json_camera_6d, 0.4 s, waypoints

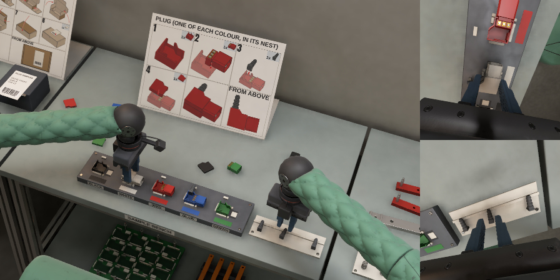R 202 225 1834, -5 68 73, 88 37 -29, 21. L -221 92 1936, -5 68 73, -40 66 -64, 35. Base. Camera 1532, 5 -68 -73
{"right": {"position": [0.202, 0.225, 1.834], "rotation": [0.470, -0.628, 0.620, 0.881, 0.371, -0.293], "gripper": 0.021}, "left": {"position": [-0.221, 0.092, 1.936], "rotation": [0.917, 0.318, -0.241, -0.396, 0.656, -0.643], "gripper": 0.035}, "base": [0.000, 0.000, 0.000]}

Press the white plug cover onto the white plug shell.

{"right": {"position": [0.202, 0.225, 1.834], "rotation": [0.470, -0.626, 0.622, 0.882, 0.368, -0.295], "gripper": 0.021}, "left": {"position": [-0.221, 0.098, 1.944], "rotation": [0.914, 0.324, -0.246, -0.404, 0.655, -0.639], "gripper": 0.023}, "base": [0.000, 0.000, 0.000]}
